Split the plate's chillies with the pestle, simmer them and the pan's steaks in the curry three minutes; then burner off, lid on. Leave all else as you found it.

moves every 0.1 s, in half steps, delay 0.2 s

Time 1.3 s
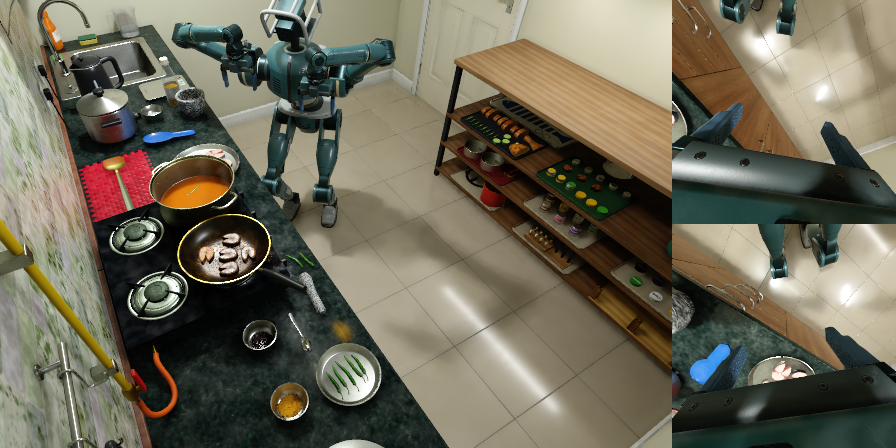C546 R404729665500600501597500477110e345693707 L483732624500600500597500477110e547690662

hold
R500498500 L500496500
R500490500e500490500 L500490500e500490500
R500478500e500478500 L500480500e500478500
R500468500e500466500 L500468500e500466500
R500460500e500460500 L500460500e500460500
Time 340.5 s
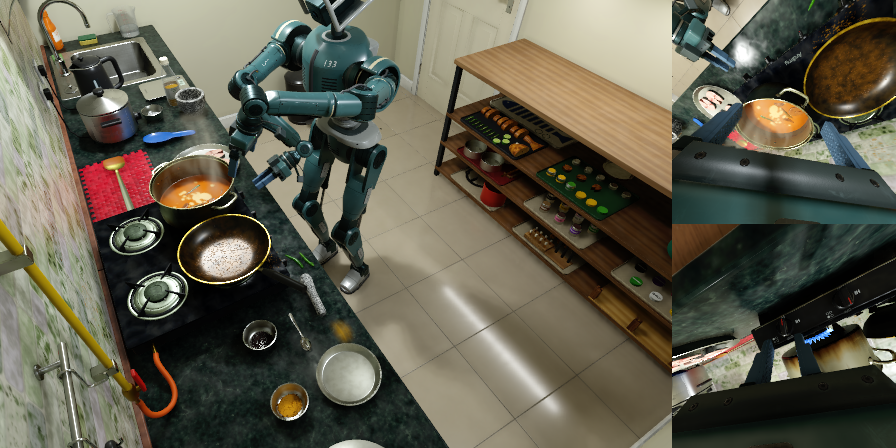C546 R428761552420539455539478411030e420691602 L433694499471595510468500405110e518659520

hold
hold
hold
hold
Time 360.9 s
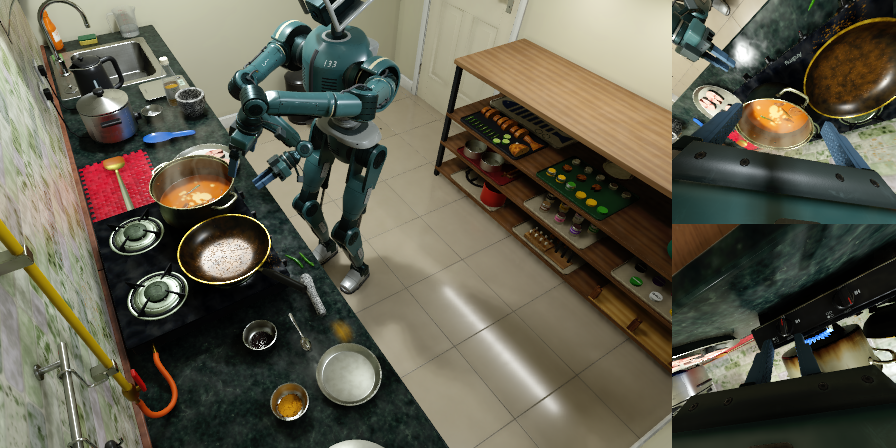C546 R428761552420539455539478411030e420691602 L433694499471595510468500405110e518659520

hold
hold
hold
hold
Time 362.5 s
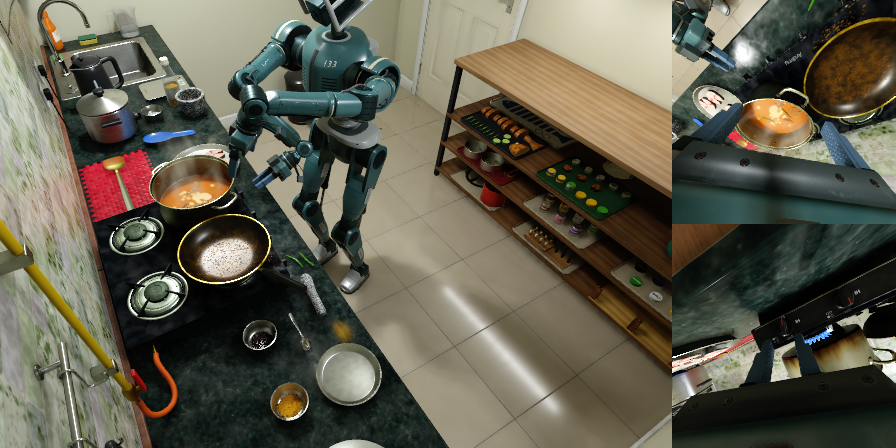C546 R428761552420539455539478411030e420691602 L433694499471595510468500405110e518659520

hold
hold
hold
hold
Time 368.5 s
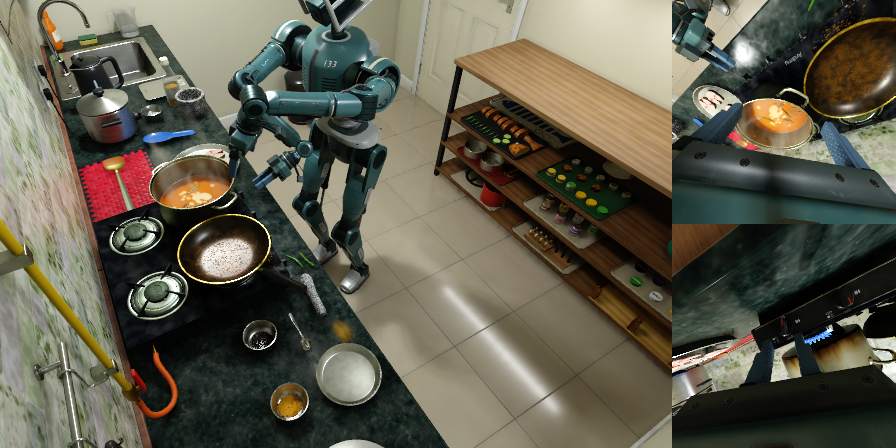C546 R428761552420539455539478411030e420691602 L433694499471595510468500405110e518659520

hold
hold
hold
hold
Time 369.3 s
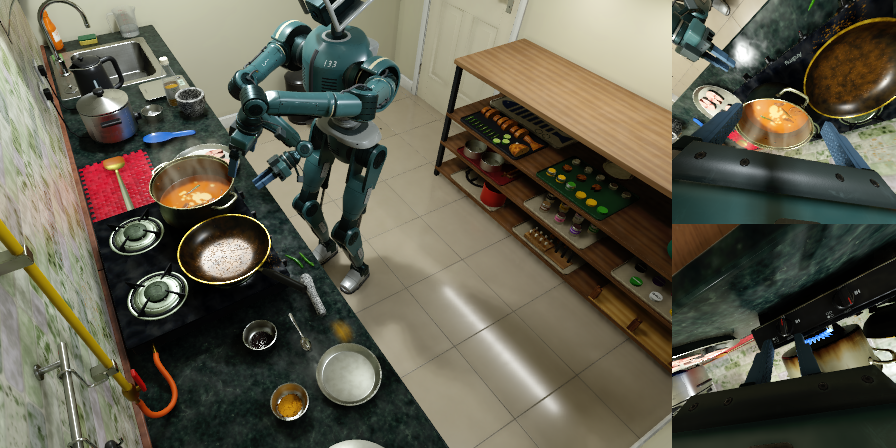C546 R428761552420539455539478411030e420691602 L433694499471595510468500405110e518659520

hold
hold
hold
hold
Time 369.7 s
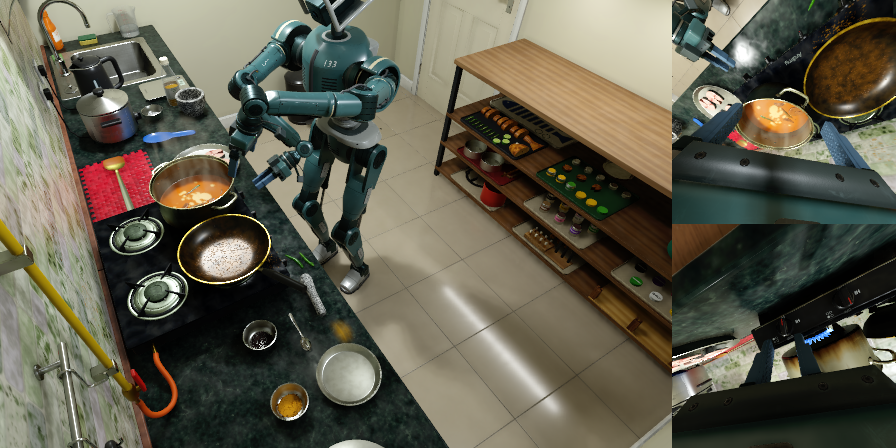C546 R428761552420539455539478411030e420691602 L433694499471595510468500405110e518659520

hold
hold
hold
hold
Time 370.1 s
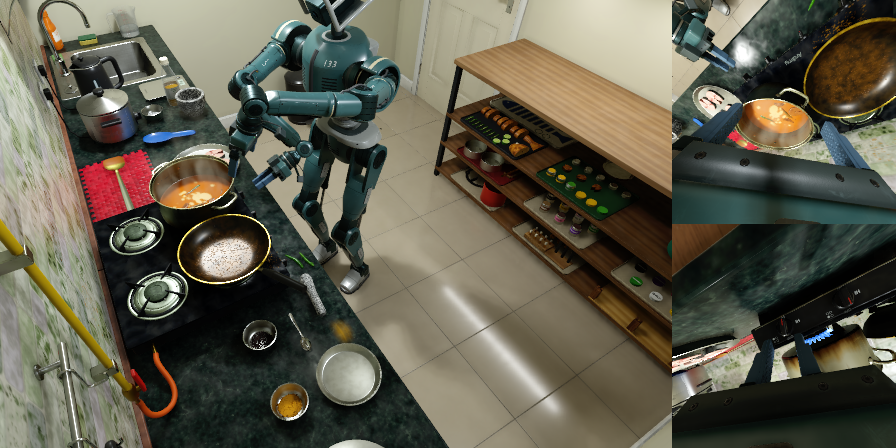C546 R428761552420539455539478411030e420691602 L433694499471595510468500405110e518659520

hold
hold
hold
hold
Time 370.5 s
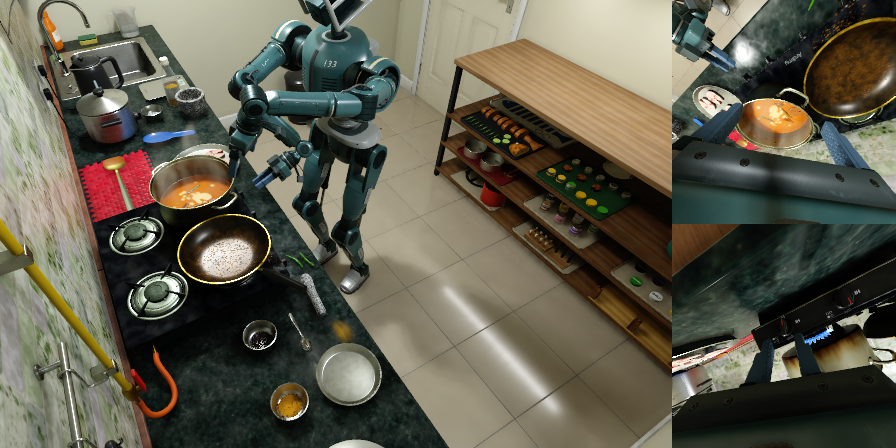C546 R428761552420539455539478411030e420691602 L433694499471595510468500405110e518659520

hold
hold
hold
hold
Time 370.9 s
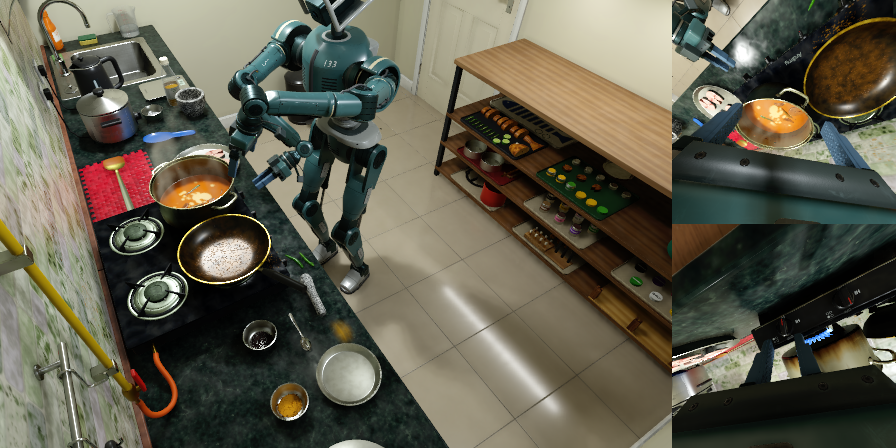C546 R428761552420539455539478411030e420691602 L433694499471595510468500405110e518659520

hold
hold
hold
hold
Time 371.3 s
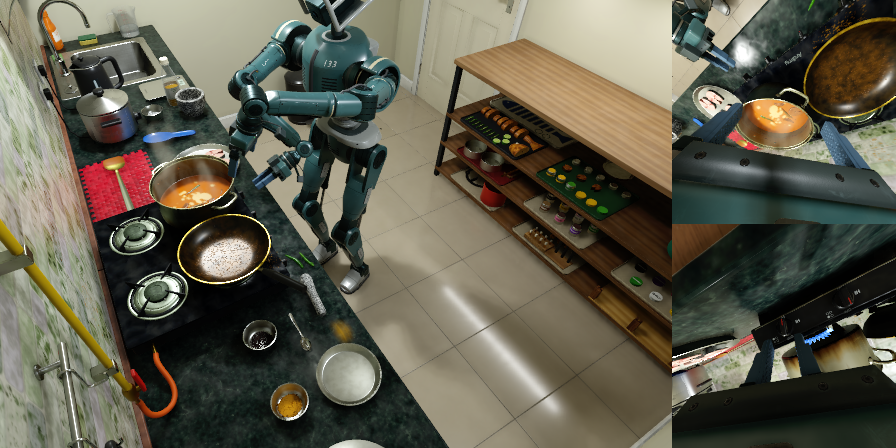C546 R428761552420539455539478411030e420691602 L433694499471595510468500405110e518659520

hold
hold
hold
hold
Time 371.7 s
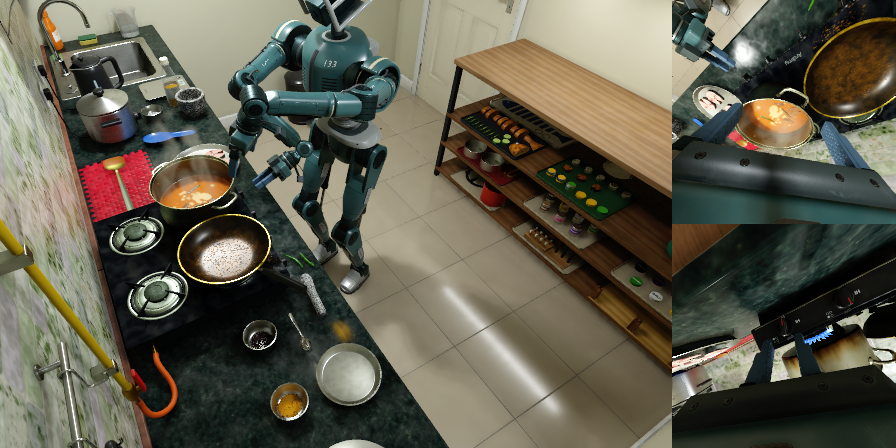C546 R428761552420539455539478411030e420691602 L433694499471595510468500405110e518659520

hold
hold
hold
hold
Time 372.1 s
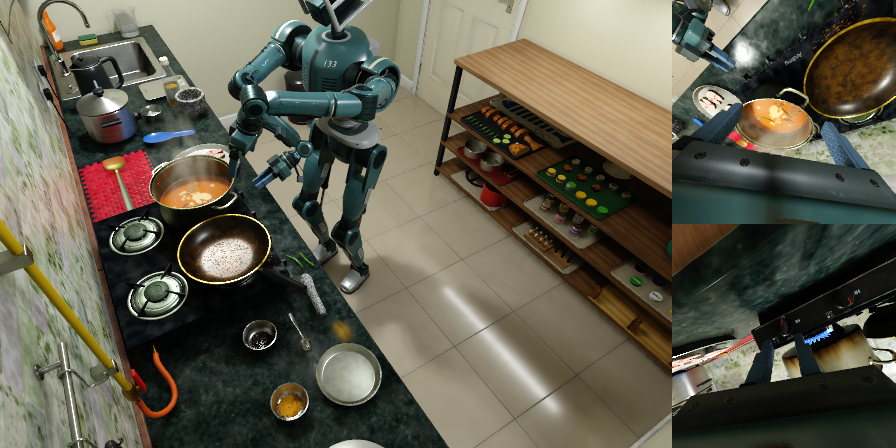C546 R428761552420539455539478411030e420691602 L433694499471595510468500405110e518659520

hold
hold
hold
hold
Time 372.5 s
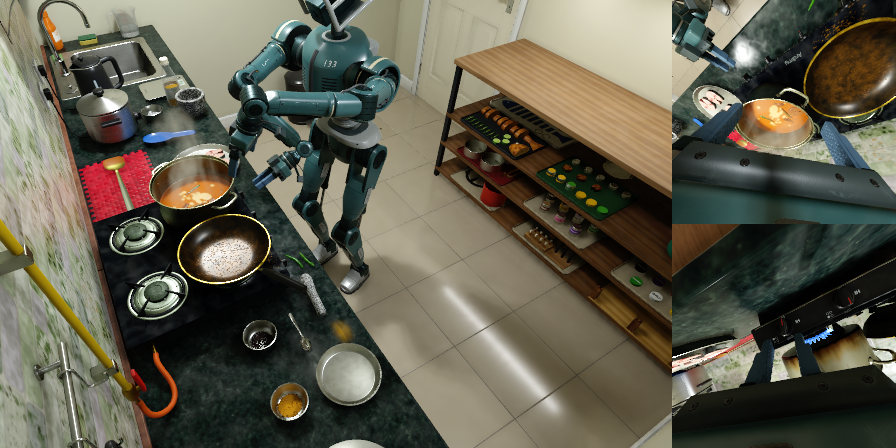C546 R428761552420539455539478411030e420691602 L433694499471595510468500405110e518659520

hold
hold
hold
hold
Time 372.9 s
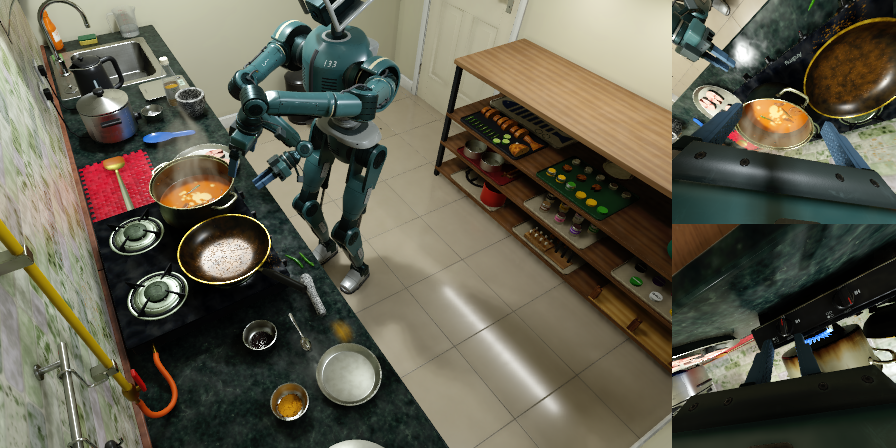C546 R428761552420539455539478411030e420691602 L433694499471595510468500405110e518659520

hold
hold
hold
hold
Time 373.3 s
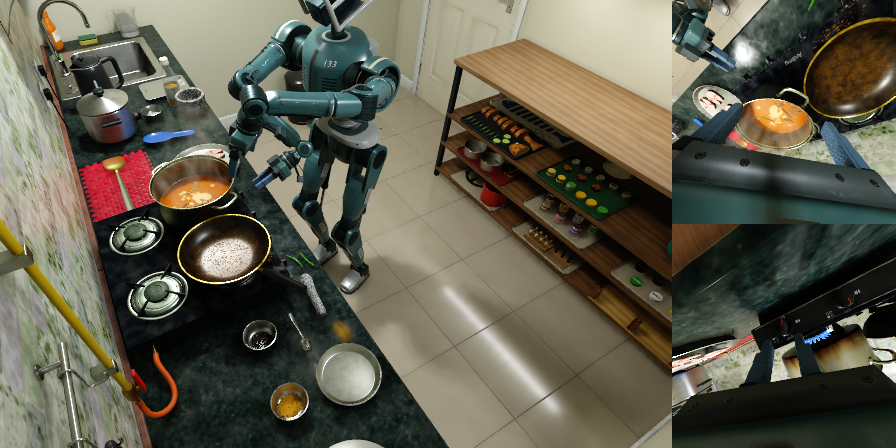C546 R428761552420539455539478411030e420691602 L433694499471595510468500405110e518659520

hold
hold
hold
hold
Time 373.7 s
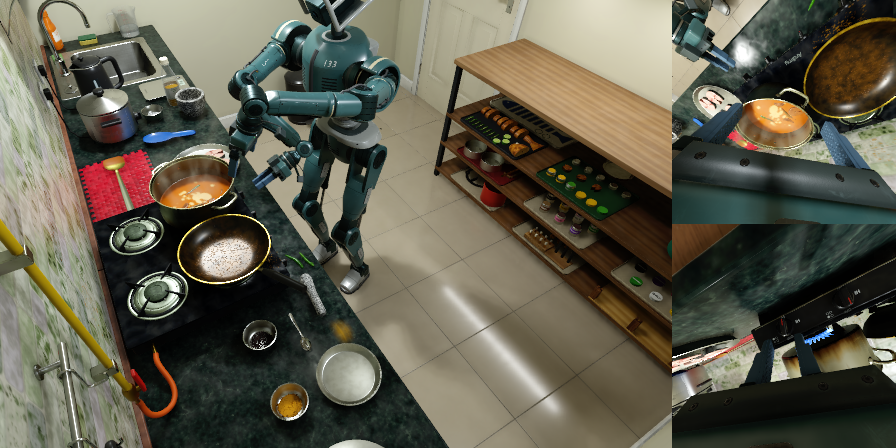C546 R428761552420539455539478411030e420691602 L433694499471595510468500405110e518659520

hold
hold
hold
hold
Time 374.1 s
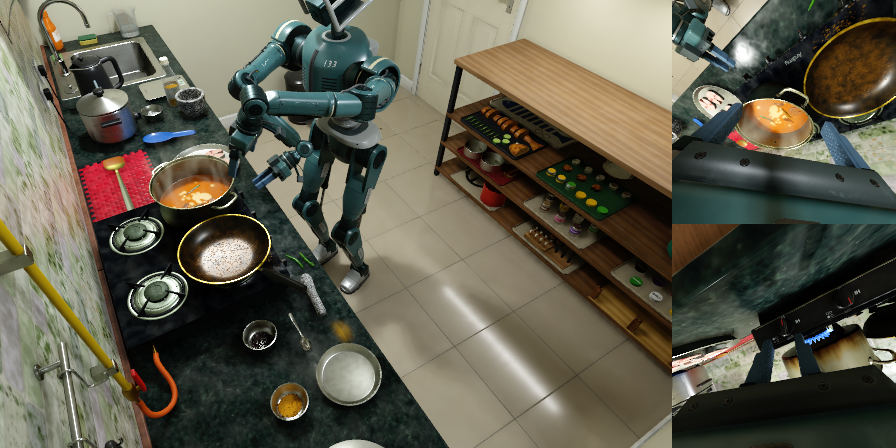C546 R428761552420539455539478411030e420691602 L433694499471595510468500405110e518659520

hold
hold
hold
hold
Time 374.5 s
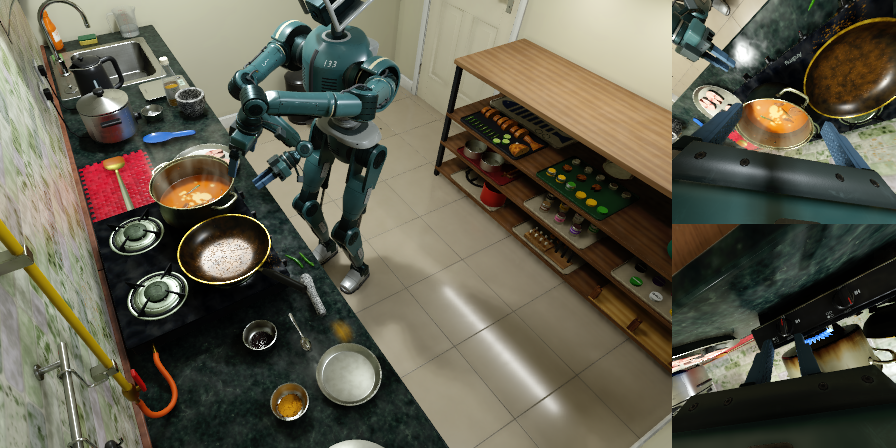C546 R428761552420539455539478411030e420691602 L433694499471595510468500405110e518659520

hold
hold
hold
hold
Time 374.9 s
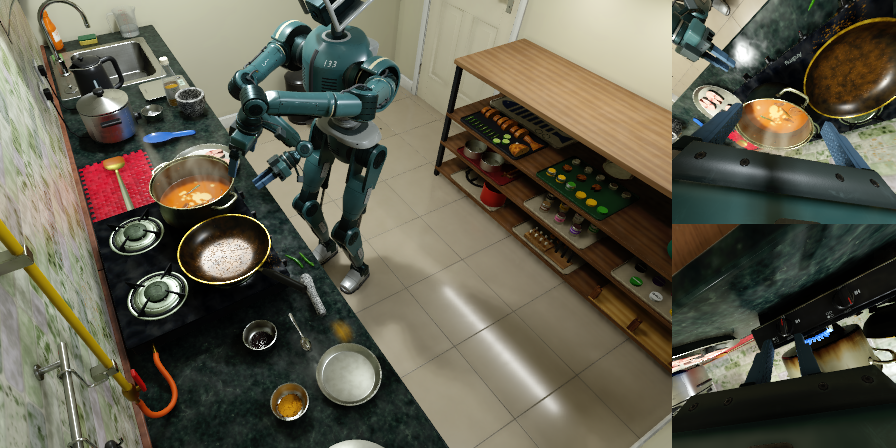C546 R428761552420539455539478411030e420691602 L433694499471595510468500405110e518659520

hold
hold
hold
hold
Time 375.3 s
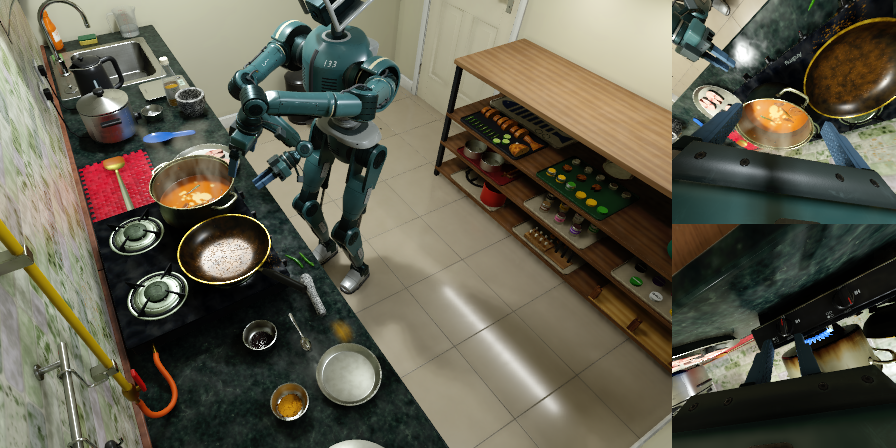C546 R428761552420539455539478411030e420691602 L433694499471595510468500405110e518659520

hold
hold
hold
hold
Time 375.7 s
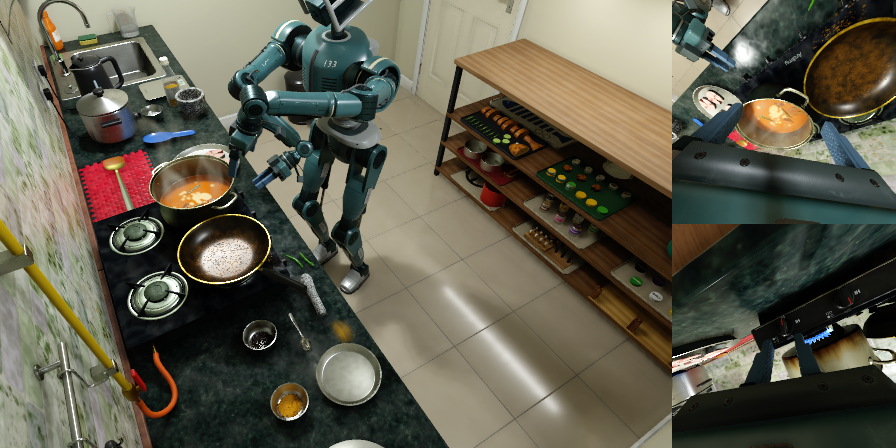C546 R428761552420539455539478411030e420691602 L433694499471595510468500405110e518659520

hold
hold
hold
hold
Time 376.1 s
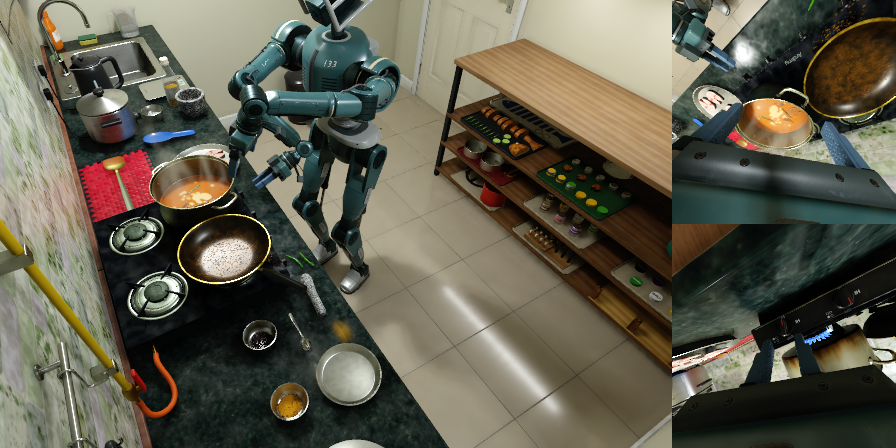C546 R428761552420539455539478411030e420691602 L433694499471595510468500405110e518659520

hold
hold
hold
hold
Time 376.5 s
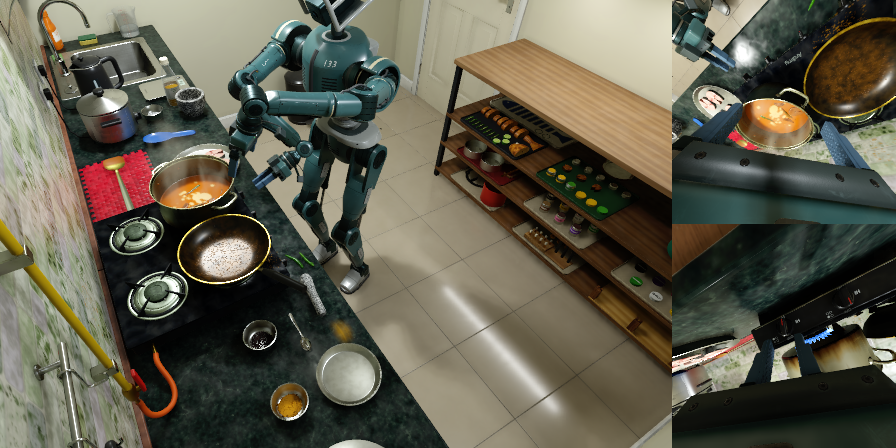C546 R428761552420539455539478411030e420691602 L433694499471595510468500405110e518659520

hold
hold
hold
hold
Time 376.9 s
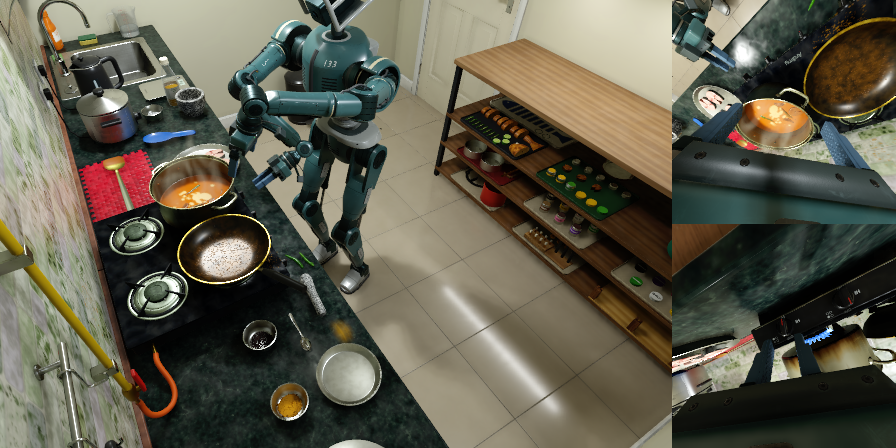C546 R428761552420539455539478411030e420691602 L433694499471595510468500405110e518659520

hold
hold
hold
hold
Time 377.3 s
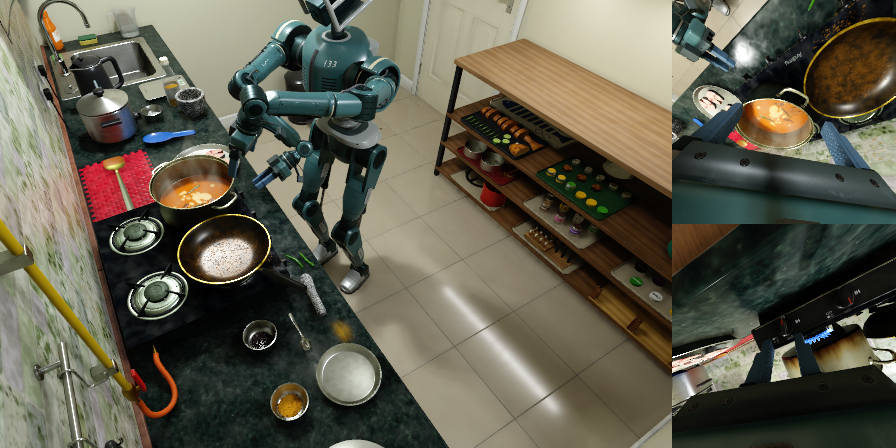C546 R428761552420539455539478411030e420691602 L433694499471595510468500405110e518659520

hold
hold
hold
hold
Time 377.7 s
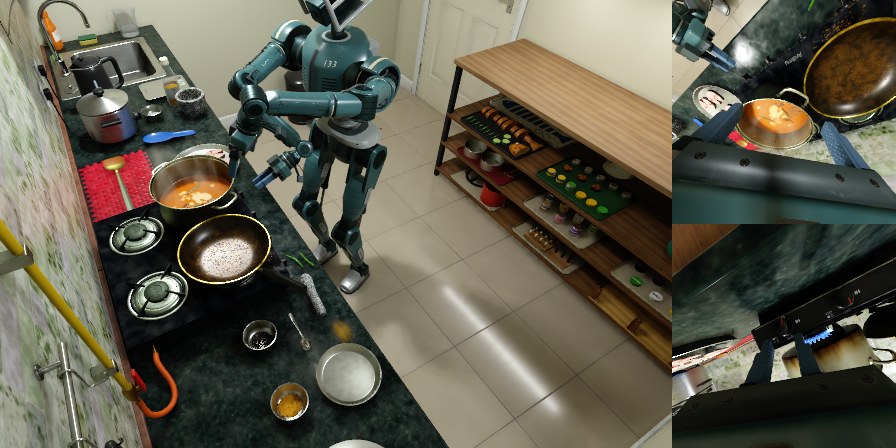C546 R428761552420539455539478411030e420691602 L433694499471595510468500405110e518659520

hold
hold
hold
hold
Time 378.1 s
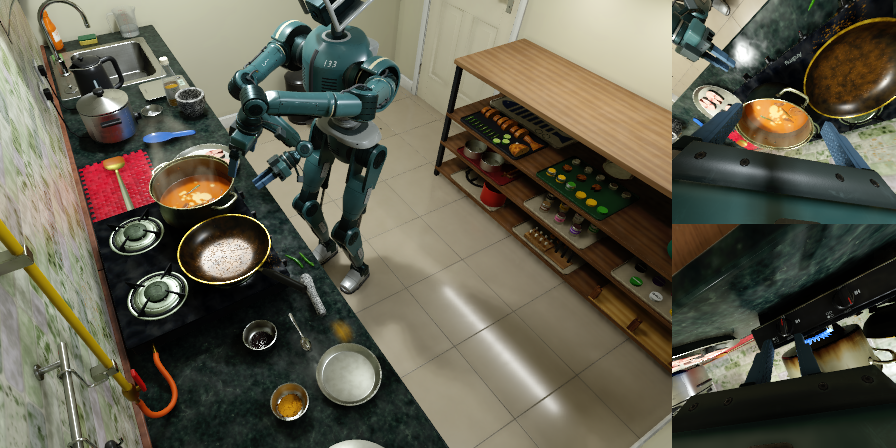C546 R428761552420539455539478411030e420691602 L433694499471595510468500405110e518659520

hold
hold
hold
hold
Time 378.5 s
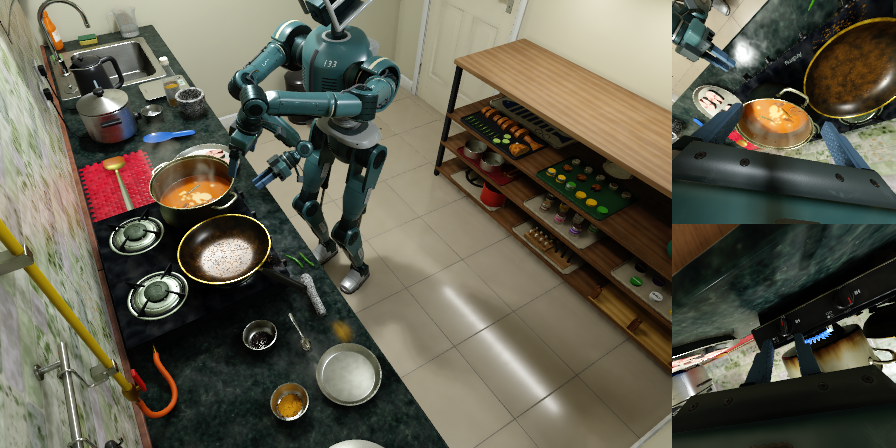C546 R428761552420539455539478411030e420691602 L433694499471595510468500405110e518659520

hold
hold
hold
hold
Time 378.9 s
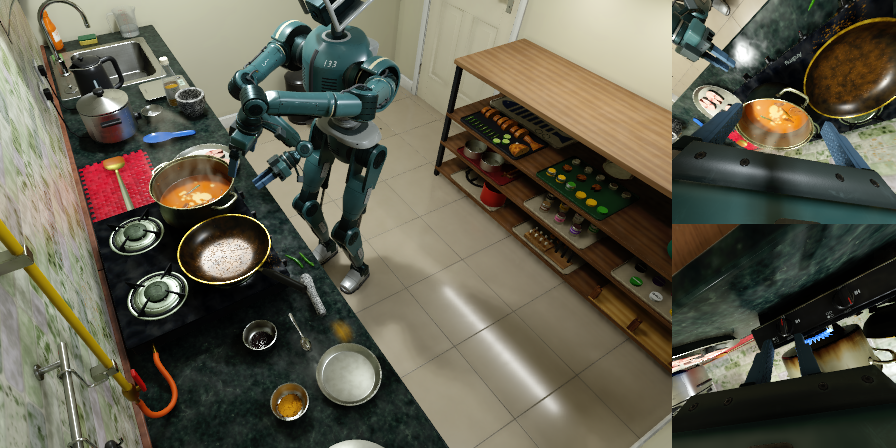C546 R428761552420539455539478411030e420691602 L433694499471595510468500405110e518659520

hold
hold
hold
hold
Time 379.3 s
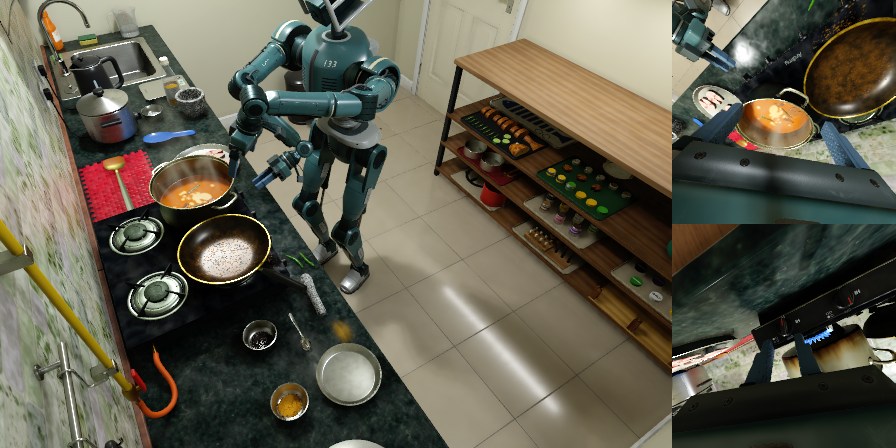C546 R428761552420539455539478411030e420691602 L433694499471595510468500405110e518659520

hold
hold
hold
hold
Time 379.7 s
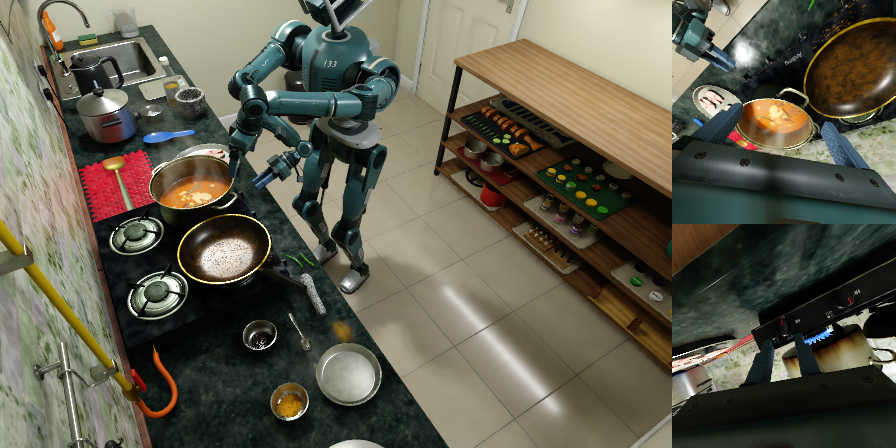C546 R428761552420539455539478411030e420691602 L433694499471595510468500405110e518659520

hold
hold
hold
hold
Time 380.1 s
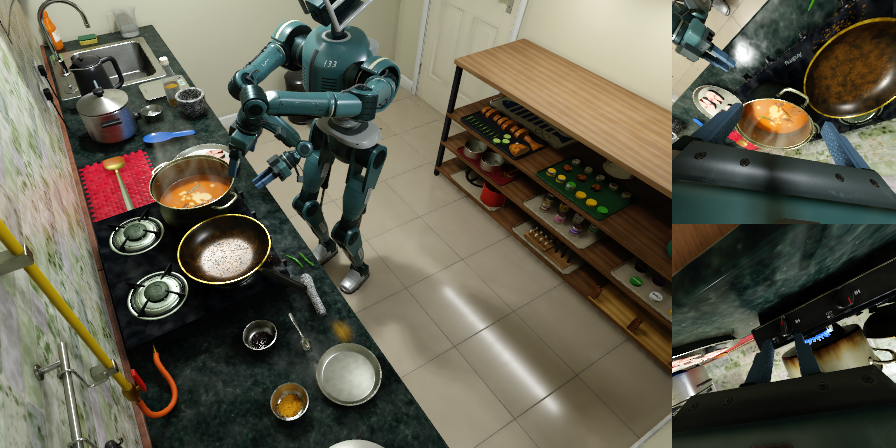C546 R428761552420539455539478411030e420691602 L433694499471595510468500405110e518659520

hold
hold
hold
hold
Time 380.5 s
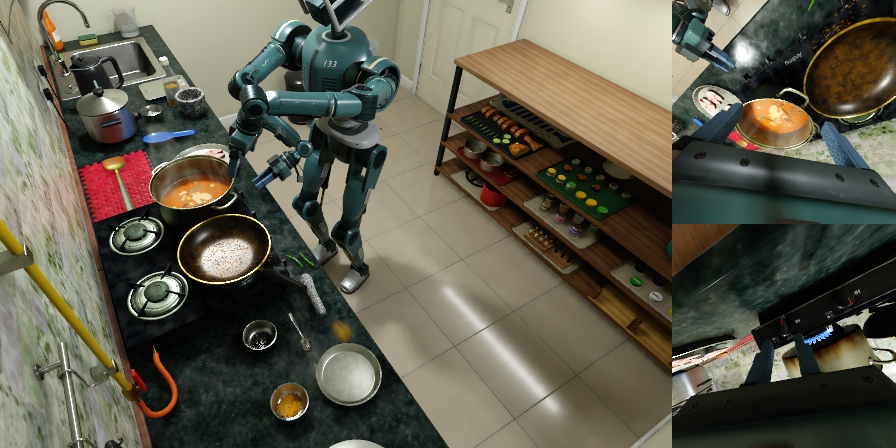C546 R428761552420539455539478411030e420691602 L433694499471595510468500405110e518659520

hold
hold
hold
hold
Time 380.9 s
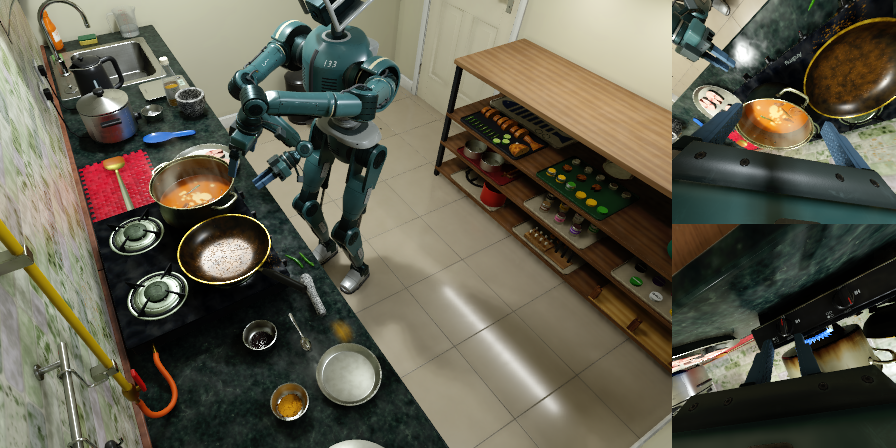C546 R428761552420539455539478411030e420691602 L433694499471595510468500405110e518659520

hold
hold
hold
hold
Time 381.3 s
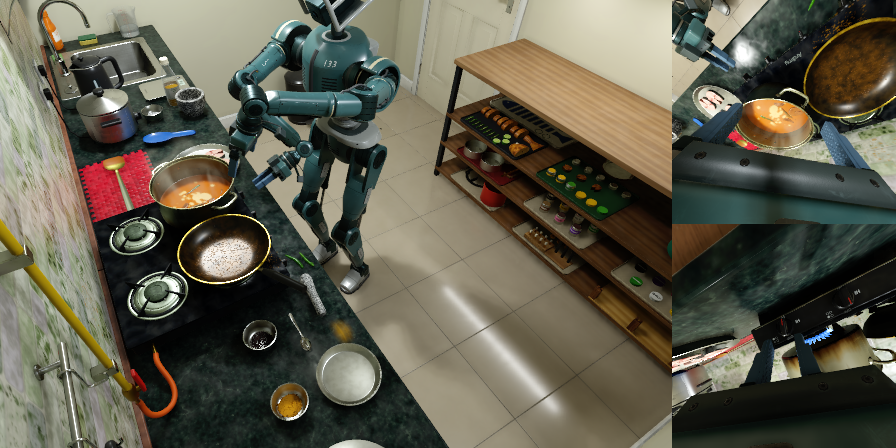C546 R428761552420539455539478411030e420691602 L433694499471595510468500405110e518659520

hold
hold
hold
hold
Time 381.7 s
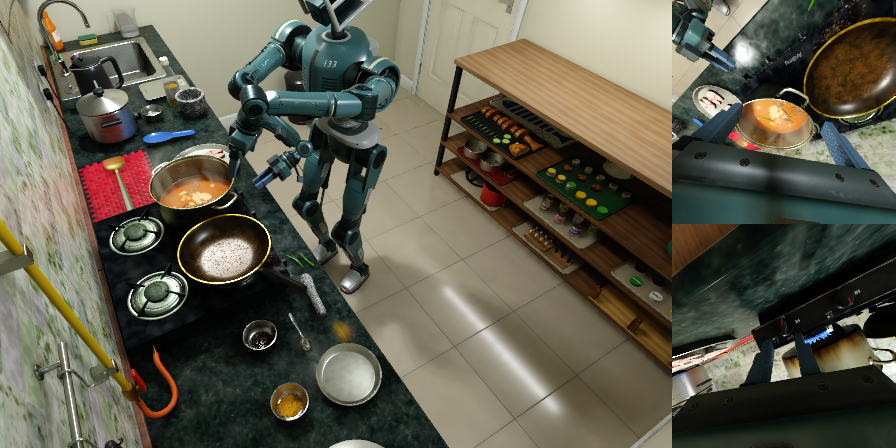C546 R428761552420539455539478411030e420691602 L433694499471595510468500405110e518659520

hold
hold
hold
hold
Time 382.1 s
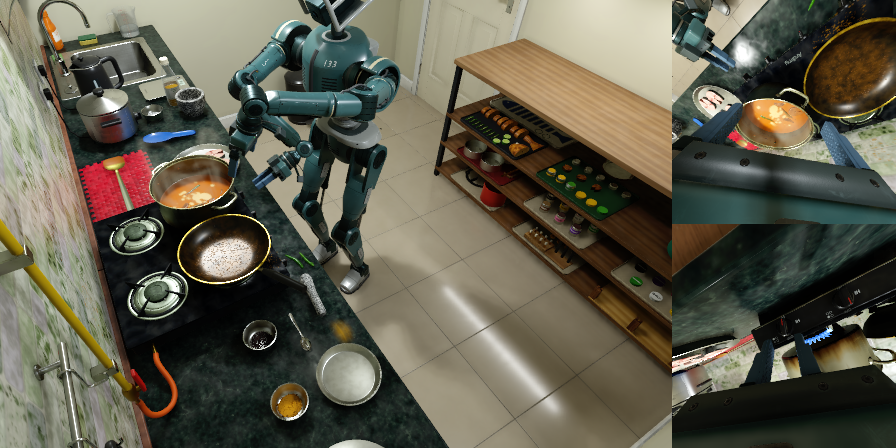C546 R428761552420539455539478411030e420691602 L433694499471595510468500405110e518659520

hold
hold
hold
hold
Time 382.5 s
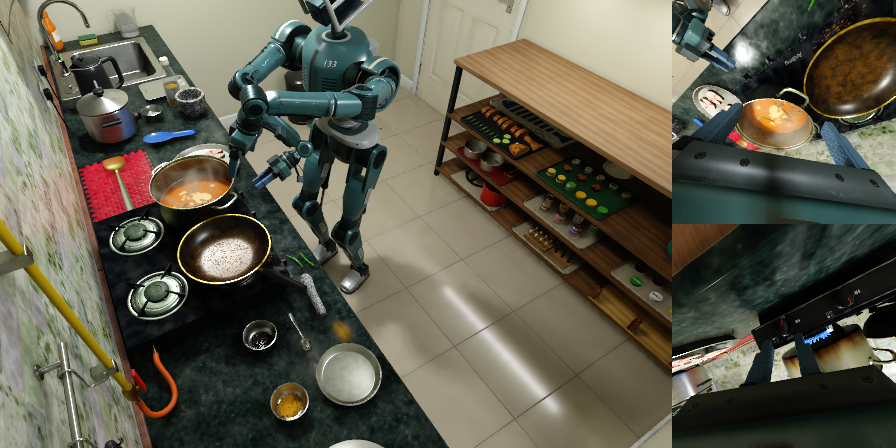C546 R428761552420539455539478411030e420691602 L433694499471595510468500405110e518659520

hold
hold
hold
hold
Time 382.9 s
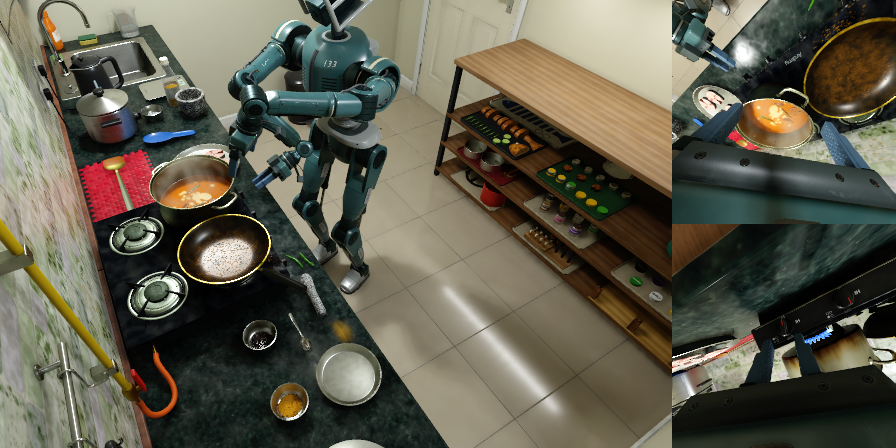C546 R428761552420539455539478411030e420691602 L433694499471595510468500405110e518659520

hold
hold
hold
hold
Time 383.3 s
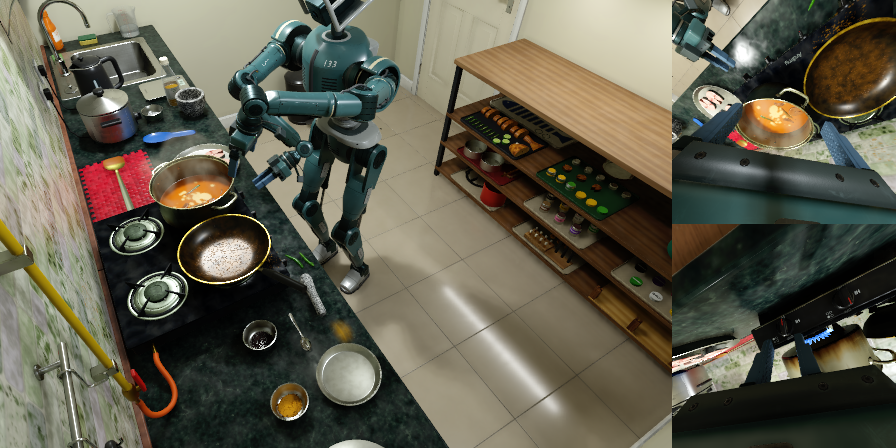C546 R428761552420539455539478411030e420691602 L433694499471595510468500405110e518659520

hold
hold
hold
hold
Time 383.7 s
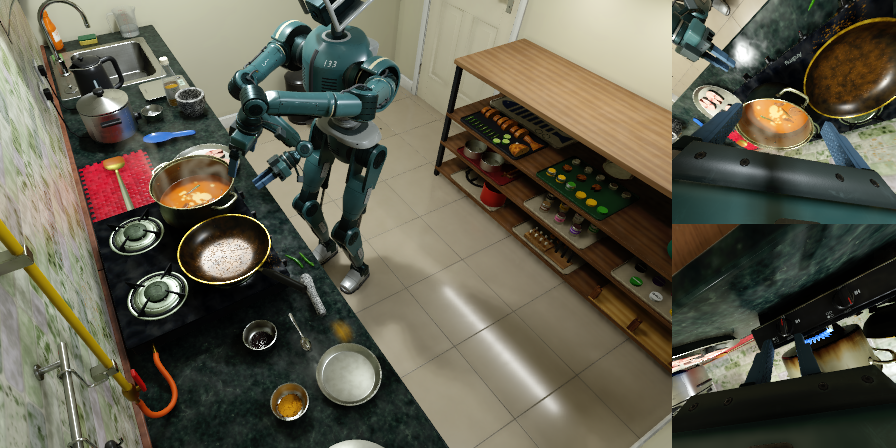C546 R428761552420539455539478411030e420691602 L433694499471595510468500405110e518659520

hold
hold
hold
hold
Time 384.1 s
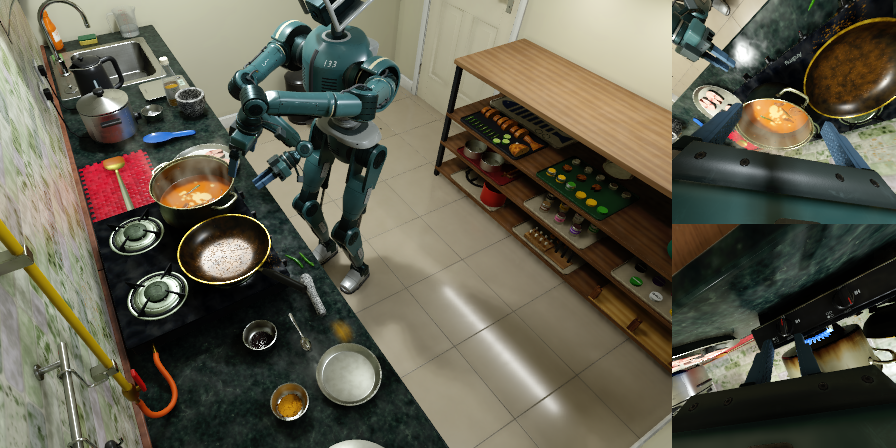C546 R428761552420539455539478411030e420691602 L433694499471595510468500405110e518659520

hold
hold
hold
hold
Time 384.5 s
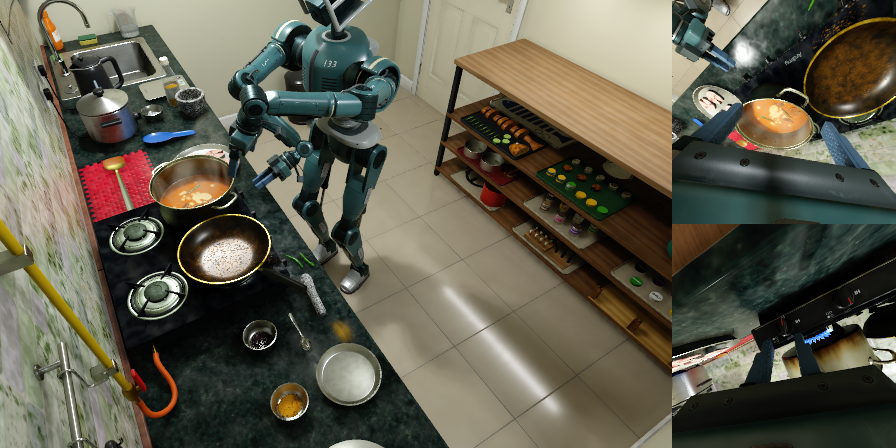C546 R428761552420539455539478411030e420691602 L433694499471595510468500405110e518659520

hold
hold
hold
hold
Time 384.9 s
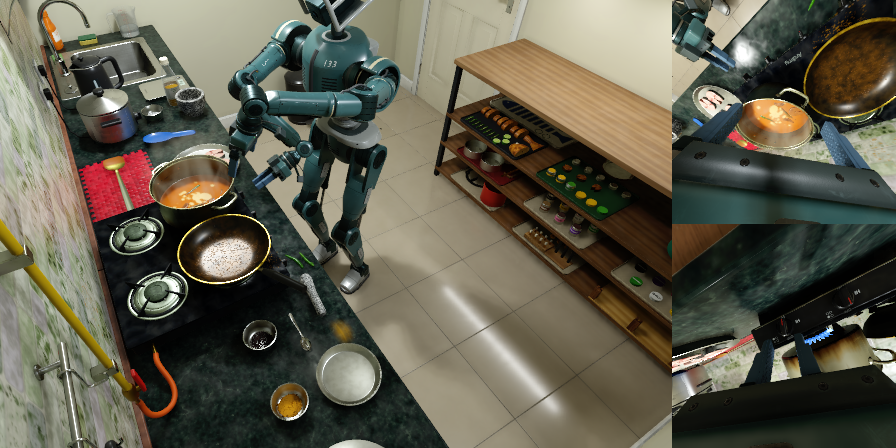C546 R428761552420539455539478411030e420691602 L433694499471595510468500405110e518659520

hold
hold
hold
hold
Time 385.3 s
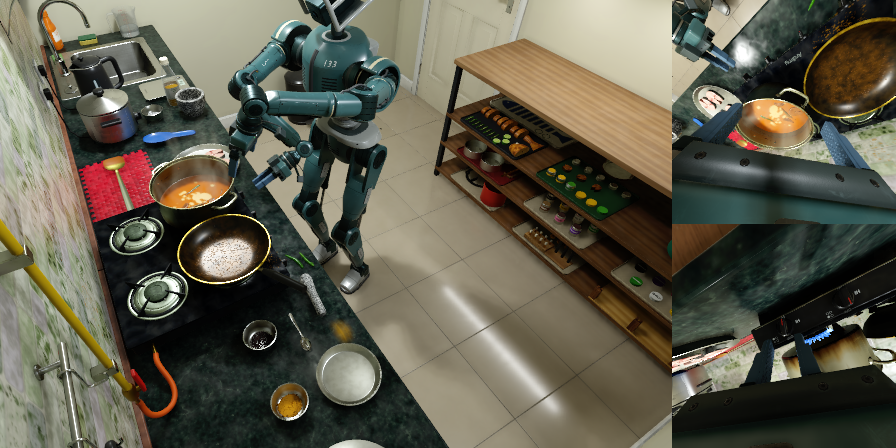C546 R428761552420539455539478411030e420691602 L433694499471595510468500405110e518659520

hold
hold
hold
hold
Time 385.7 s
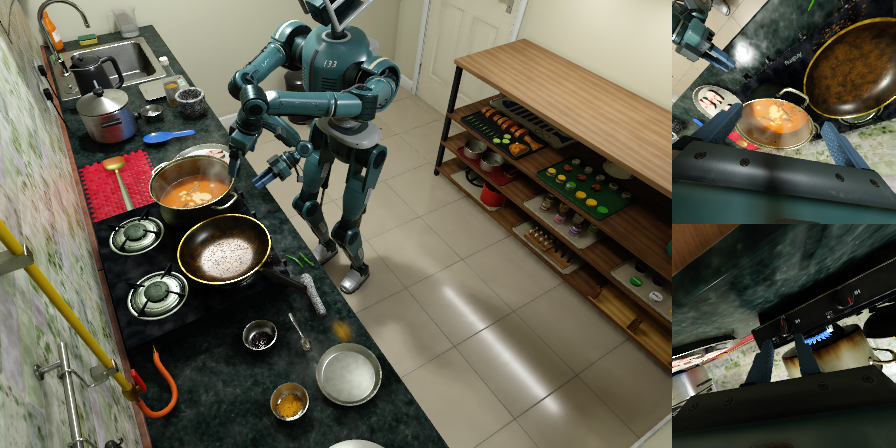C546 R428761552420539455539478411030e420691602 L433694499471595510468500405110e518659520

hold
hold
hold
hold
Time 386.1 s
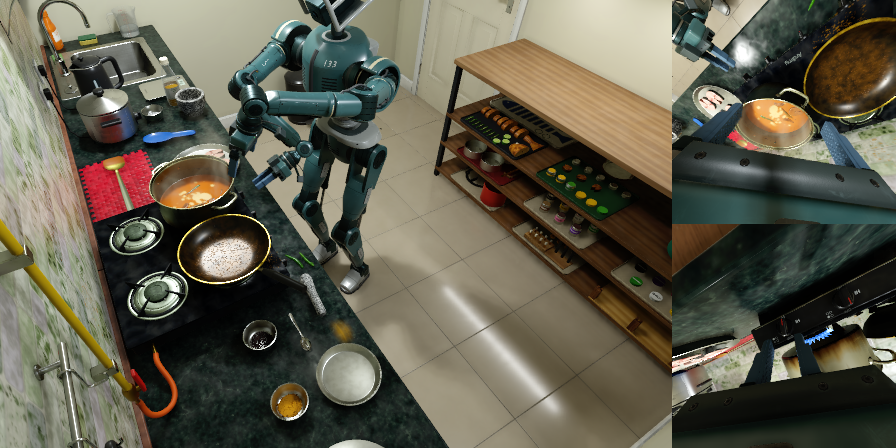C546 R428761552420539455539478411030e420691602 L433694499471595510468500405110e518659520

hold
hold
hold
hold
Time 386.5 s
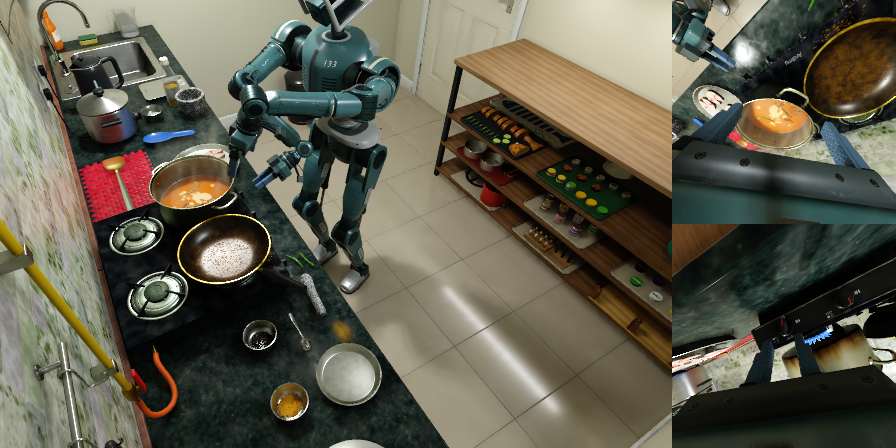C546 R428761552420539455539478411030e420691602 L433694499471595510468500405110e518659520

hold
hold
hold
hold
